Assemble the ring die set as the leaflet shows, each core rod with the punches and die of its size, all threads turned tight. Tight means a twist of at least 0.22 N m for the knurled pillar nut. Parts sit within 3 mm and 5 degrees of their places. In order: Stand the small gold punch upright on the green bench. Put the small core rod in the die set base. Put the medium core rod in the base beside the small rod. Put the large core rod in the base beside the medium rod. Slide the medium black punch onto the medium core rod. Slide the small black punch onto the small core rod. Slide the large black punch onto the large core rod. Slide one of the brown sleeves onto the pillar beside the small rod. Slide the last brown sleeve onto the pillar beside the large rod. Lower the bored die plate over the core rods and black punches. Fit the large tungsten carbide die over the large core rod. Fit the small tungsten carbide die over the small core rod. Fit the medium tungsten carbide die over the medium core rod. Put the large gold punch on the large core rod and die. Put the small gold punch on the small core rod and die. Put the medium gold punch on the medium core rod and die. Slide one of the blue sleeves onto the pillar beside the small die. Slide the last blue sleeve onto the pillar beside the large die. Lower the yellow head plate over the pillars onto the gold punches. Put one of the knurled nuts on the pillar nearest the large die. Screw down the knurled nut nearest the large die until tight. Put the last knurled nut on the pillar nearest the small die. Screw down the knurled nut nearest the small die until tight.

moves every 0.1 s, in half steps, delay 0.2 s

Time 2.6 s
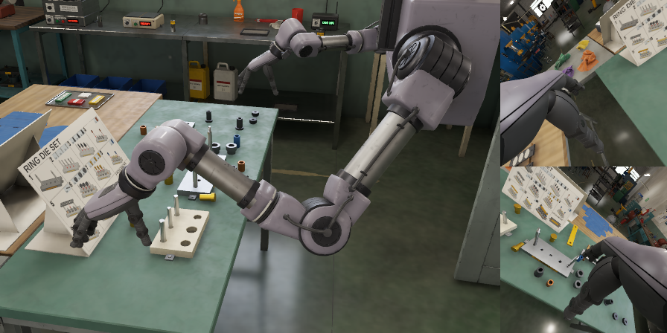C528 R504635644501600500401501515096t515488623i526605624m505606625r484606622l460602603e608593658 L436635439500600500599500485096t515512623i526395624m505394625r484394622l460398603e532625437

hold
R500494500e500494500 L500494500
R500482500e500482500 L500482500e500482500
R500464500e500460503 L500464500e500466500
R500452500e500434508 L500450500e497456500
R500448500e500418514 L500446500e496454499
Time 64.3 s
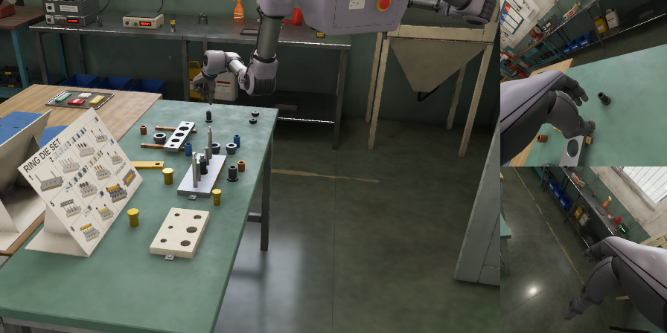C528 R630617779500600499464501593096t515488623i526605624m505606625r484606622l460602603e695575695 L452678733501600500549500413040t514481624i523425625m505426625r489460566l473462559e504626643

L499550554500512500500
L498542532
L498528510
L500512500501500501500
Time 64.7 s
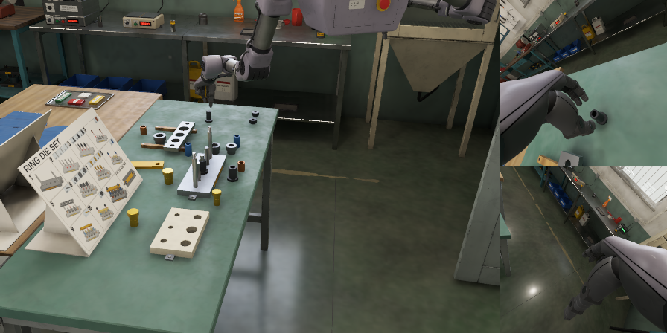C528 R630617779500600499464500593096t515488623i526605624m505606625r484606622l460602603e695575695 L451689751500600500536499407040t514481624i523425625m505426625r489460566l473462559e500620661

hold
hold
L499500499
hold
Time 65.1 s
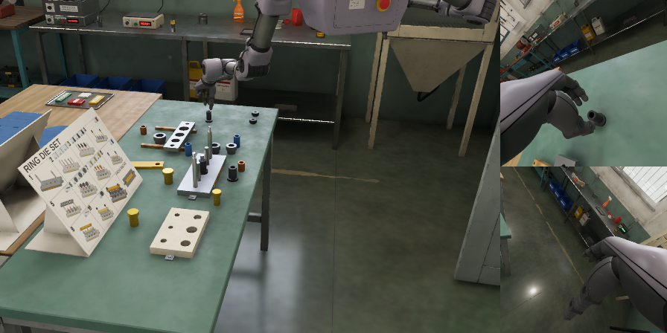C528 R630617779500600499464501593096t515488623i526605624m505606625r484606622l460602603e695575695 L451691751500600500536500407040t514481624i523425625m505426625r489460566l473462559e499618663

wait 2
L497524500t501497500i500503500m500503500
L497546500t501495500i500504500m500505500
L497544500i500504500m500505500
L500530500t500496500i500504500m500505500
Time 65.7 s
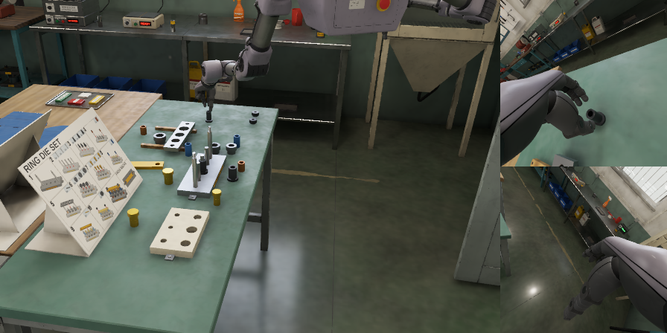C528 R630617779500600499464501593096t515488623i526605624m505606625r484606622l460602603e695575695 L451695751500600500536500407037t515480624i523427625m505427625r489460566l473462559e499618664

L500516500t500497500i500504500m500505500
Lt500497500i500504500m500505500
Lt500497500i500504500m500505500
Lt500497500i500504500m500505500
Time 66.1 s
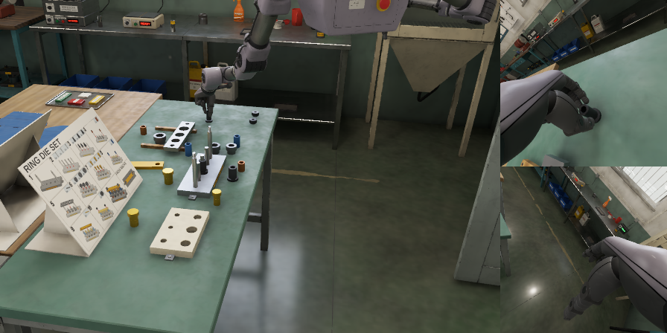C528 R630617779500600499464501593096t515488623i526605624m505606625r484606622l460602603e695575695 L451700751500600500536500407027t515475624i522432625m505434625r489460566l473462559e497615668

Lt500497500i500504500m500505500
Lt500496500i500504500m500505500
Lt500496500i500504500m500500499
Lt500501500i500505500m500499499
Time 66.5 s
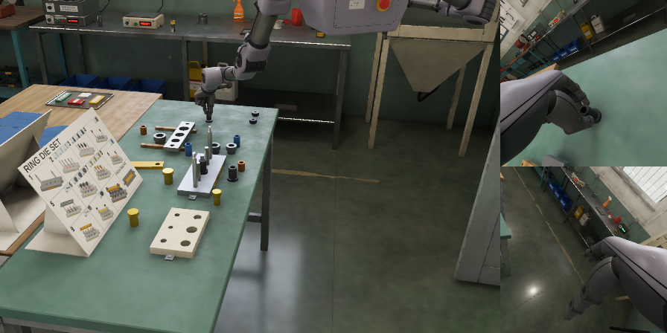C528 R630617779500600499464501593096t515488623i526605624m505606625r484606622l460602603e695575695 L451700751500600500536500407018t515472624i522437625m505439626r489460566l473462559e497615668

Lt500495499i500502500m500504499
Lt501484495i499507497m500510497r500500498l500500498
L500494500t501482495r500500497
L500486500t502480494i499508497m500509496l500500497
L499468499500502500500t502480493i499509497m500510495r500500497
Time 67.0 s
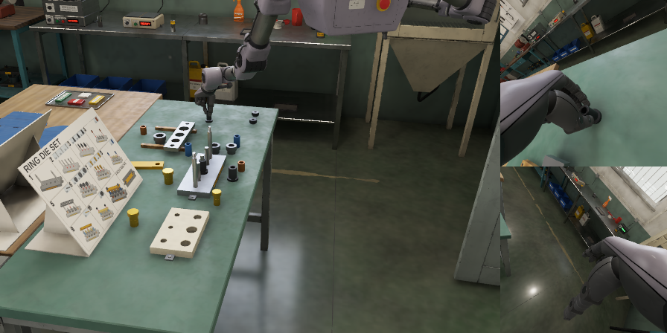C528 R630617779500600499464501593096t515488623i526605624m505606625r484606622l460602603e695575695 L451700751500600500536500407015t515470624i522439625m505441625r489460565l473462559e497615668

L499450493r500500497l500500498
L498432480500506500500t502479493i499510497m500511495l500500498
L498422463500508500500t503477492i499512496m500512494r500499497l500500498
L495420446499510499500t503474490i499513495m500514493l500499498
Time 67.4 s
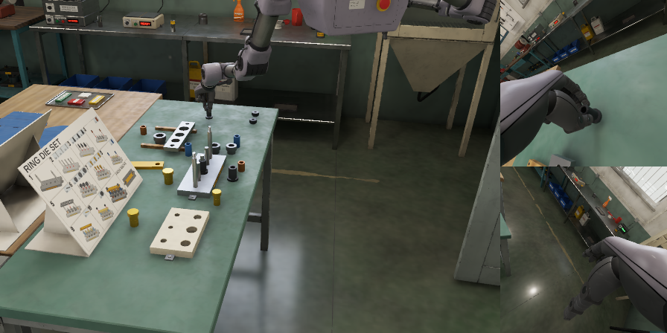C528 R630617779500600499464501593096t515488623i526605624m505606625r484606622l460602603e695575695 L451694751500600500536500407013t515469624i522439625m505441625r489460561l473462556e499618664

L496426435499510499500t503473489i499513495r500499497l500499498
L496436429500510500500l500499498
L496448426500510500500i499513495r500499498l500499498
L496466432499508499500
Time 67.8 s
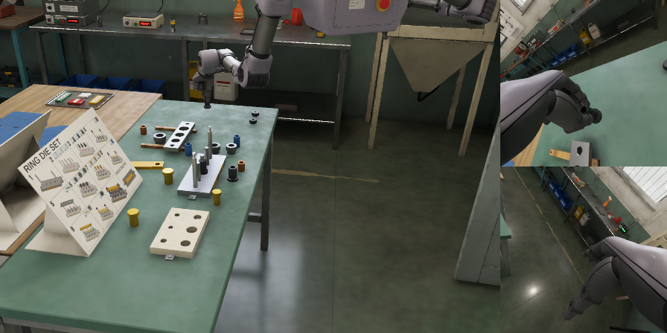C528 R630617779500600499464501593096t515488623i526605624m505606625r484606622l460602603e695575695 L450678741500600500530500405013t515469624i522440625m505442625r488459558l473461553e499624649

L495484443499506499500
L498496466
hold
hold
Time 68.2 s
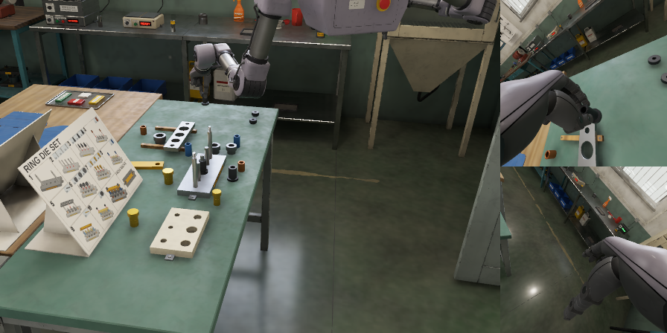C528 R630617779500600499464501593096t515488623i526605624m505606625r484606622l460602603e695575695 L449671727499600500524500403013t515468624i522439625m505441625r488458556l472461551e496626634

hold
hold
hold
B498500504
B495498514
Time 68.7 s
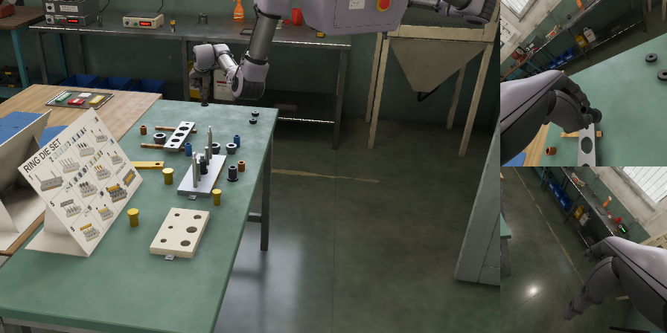C528 R630617779500600499464501593096t515488623i526605624m505606625r484606622l460602603e695575695 L449671725500600500524500403013t515468624i522439625m505441625r488458556l472461551e495626632

B490496528
B485494543
B481493555
B478491565
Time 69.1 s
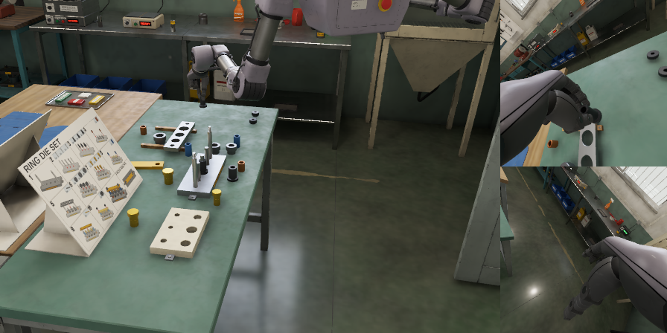C528 R627617779500600499462501592096t515488623i526605624m505606625r484606622l460602603e694575698 L448671721500600500526500404013t515468624i522439625m505441625r488458556l472461551e497626628

B476490572
B475489576
B474489577
Lm500515492r500499500l500499499 B475490575
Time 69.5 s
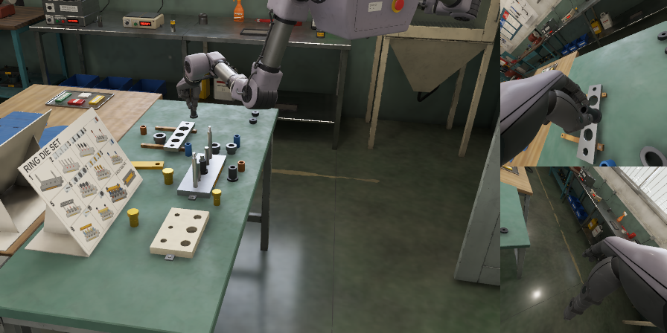C528 R609617780500600499447501585096t515488623i526605624m505606625r484606622l460602603e687575712 L441671694500600500542500409013t515468624i522439625m505441625r488458556l472461551e506626608

B477491568
B481492558
B485493545
B489495532
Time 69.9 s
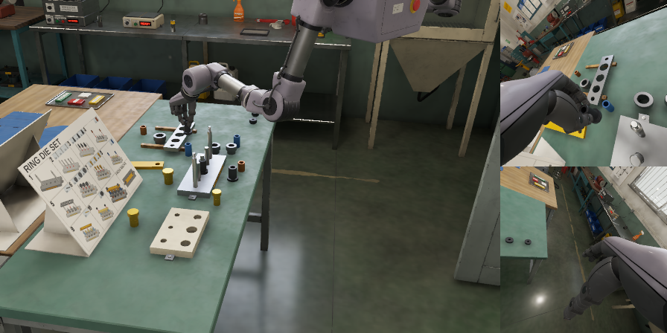C528 R583617776501600499428501570096t515488623i526605624m505606625r484606622l460602603e676575727 L440671652500600500562500422013t515468624i522439625m505442625r488457556l472460551e521626587

B494498517
hold
hold
hold
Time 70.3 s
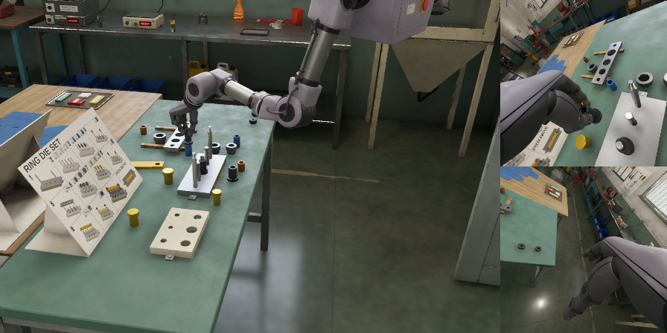C528 R573617773501600499422501562096t515488623i526605624m505606625r484606622l460602603e670575733 L443671636500600500570500428013t515468624i522440625m505442625r488457556l472460551e530626578

hold
hold
L510488479500504500500
L523478455500508500500
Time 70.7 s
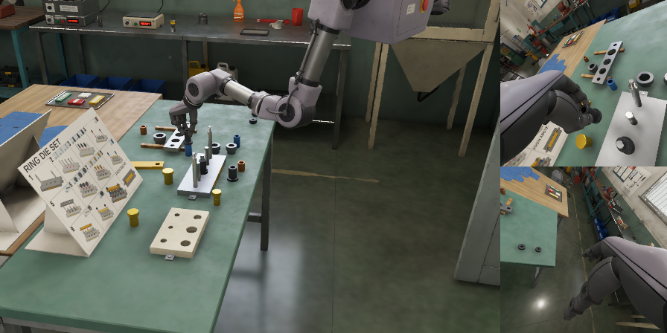C528 R572617773500600499422501562096t515488623i526605624m505606625r484606622l460602603e670575733 L443671635500600500570500428013t515468624i522439625m505442625r488457556l472460551e530626578

L534486431500512500500
L538500422501512499500
L537512426501512499500
L531520437500512500500
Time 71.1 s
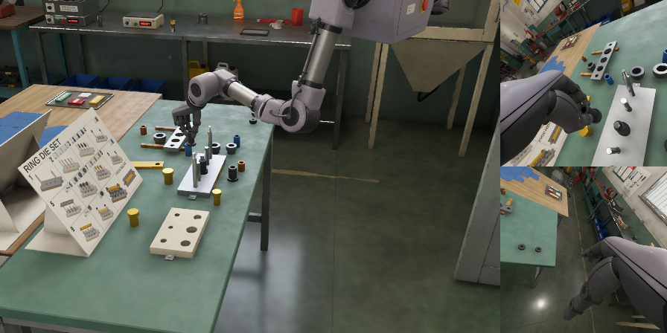C528 R572617773500600499422501562096t515488623i526605624m505606625r484606622l460602603e670575733 L448668625499600500565500424013t515468624i522439625m505442625r488457556l472460551e532625567

L521526458500508500500
L515528475501506499500
L506518489
L501506496
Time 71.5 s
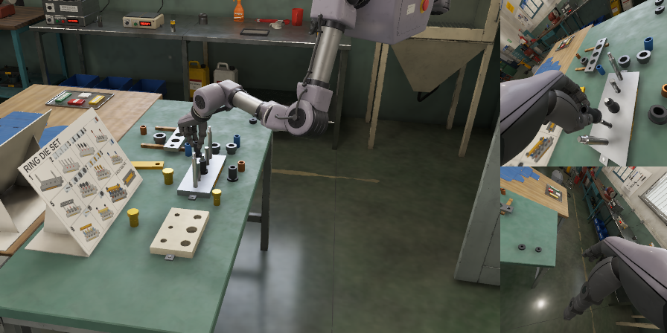C528 R572617773500600499422501562096t515488623i526605624m505606625r484606622l460602603e670575733 L454672614499600500560500420013t515468624i522439625m505442625r488457556l472460551e535621550

hold
hold
hold
hold
hold
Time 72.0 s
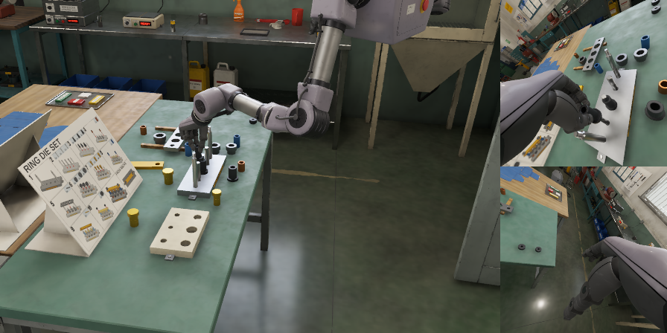C528 R572617773500600499422501562096t515488623i526605624m505606625r484606622l460602603e670575733 L454674613500600501559500419013t515468624i522439625m505442625r488457556l472460551e535620548

L497500503
hold
L499498501
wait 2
L500508500499500504500
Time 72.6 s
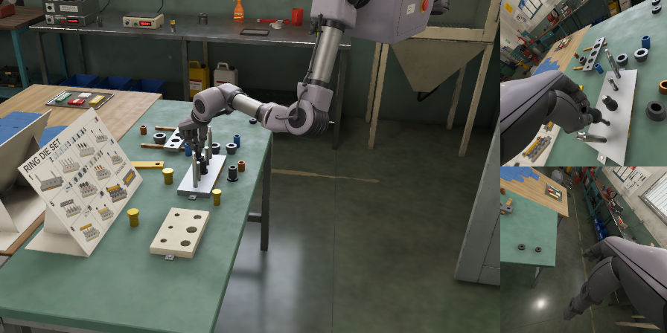C528 R572617773500600499422501562096t515488623i526605624m505606625r484606622l460602603e670575733 L454674613500600501559500419013t515468624i522439625m505442625r488457556l472460551e535620548

L503516500497500506500
L504520501
L500516500
L497516500
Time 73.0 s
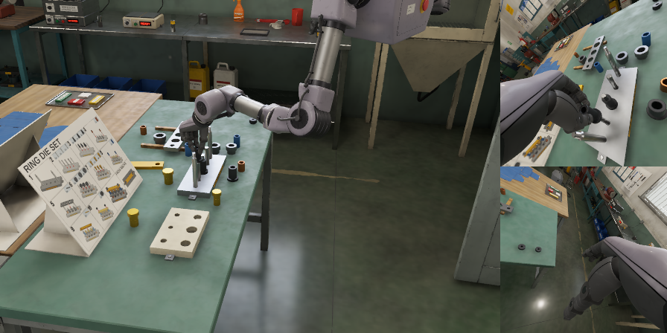C528 R572617773500600499422501562096t515488623i526605624m505606625r484606622l460602603e670575733 L454676613498600499559501419013t515468624i522439625m505442625r488457556l472460551e536621549

L500520500
L501530501
L500542500
L500552500m500516491
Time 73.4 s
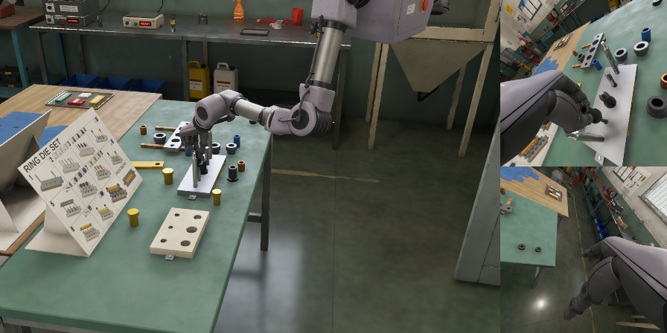C528 R572617773500600499422501562096t515488623i526605624m505606625r484606622l460602603e670575733 L454680613498600499559501419013t515468624i522439625m505442625r488457556l472460551e537622551

L501558499
L500548500
L500538500
L500520500
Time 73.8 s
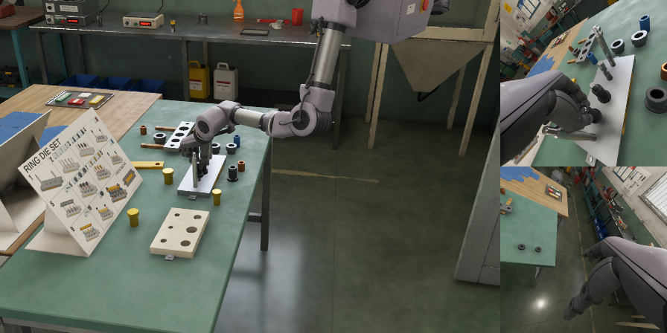C528 R572617773500600499422501562096t515488623i526605624m505606625r484606622l460602603e670575733 L454691613498600499559501419013t515468624i522440625m505442625r488457556l472460551e538624556

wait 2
L500500500t503479493i499509497m500512494
L500498500t501493498i500503499m500504498
L500494500t500501500i500499500m500499500
L501488499
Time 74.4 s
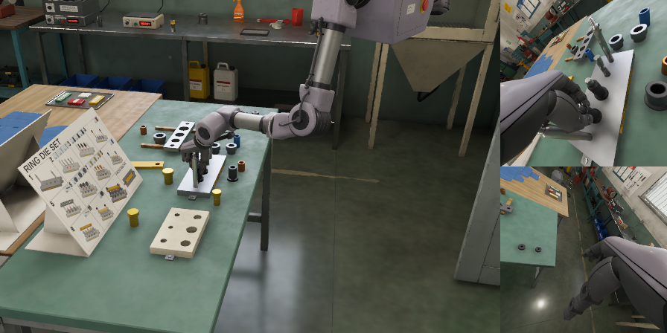C528 R572617773500600499422501562096t515488623i526605624m505606625r484606622l460602603e670575733 L454695613497600499559501419013t515469624i522440625m505442625r488457556l472460551e538625558

L499470499i500499500
L503450500t500500499m500499500
L522442509t500502500i500497500m500497500
L542448518t500506500i501493500m500491500r500502504l500502503
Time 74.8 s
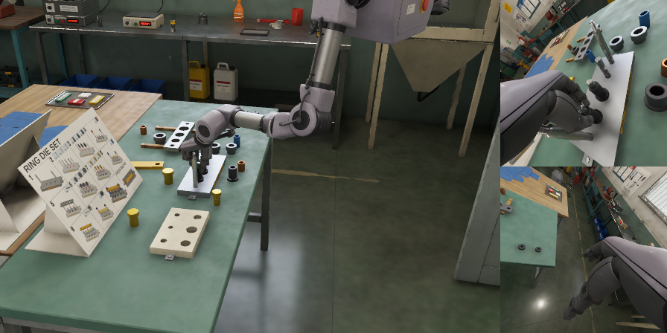C528 R572617773500600499422501562096t515488623i526605624m505606625r484606622l460602603e670575733 L454692613498600499559501419017t515471624i522438625m505440625r488457556l472460551e538624557

L535470516501500499500i501493500m500491500r500501505l500501504
L514486506r500501505l500501505
Li500498500r500501505l500501505
Li500499500m500499500r500501504l500501504
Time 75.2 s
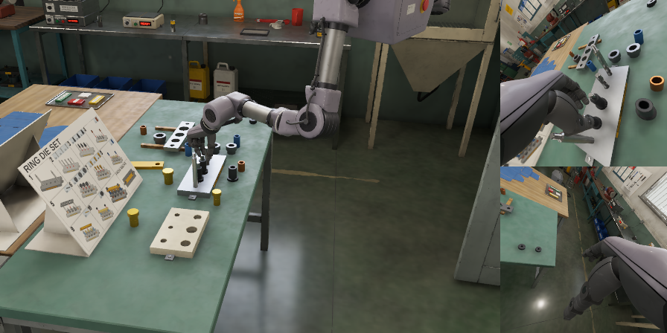C528 R572617773500600499422501562096t515488623i526605624m505606625r484606622l460602603e670575733 L460682616497600500559501420028t515475624i522432625m505433625r488458559l473461553e543624554

L507504504t500502500i500498500m500498500r500501504l500501503
L541510519t500505500i501495500m500495500r500501502
L577520534500500497500t500508500i501492500m500492500
L594530540
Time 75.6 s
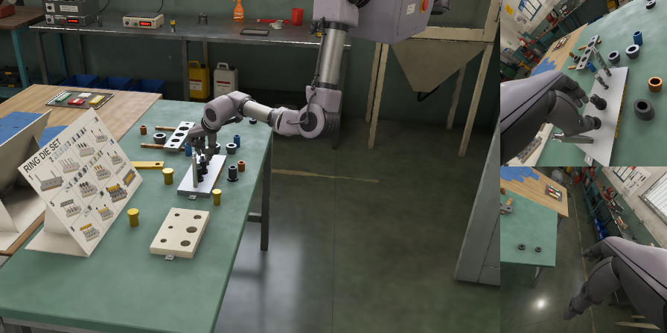C528 R572617773500600499422501562096t515488623i526605624m505606625r484606622l460602603e670575733 L461682616498600500559501419032t515477624i523430625m505430625r489459565l473462558e543624554

L581532536500500497500
L562534527
L541532516
L521520507
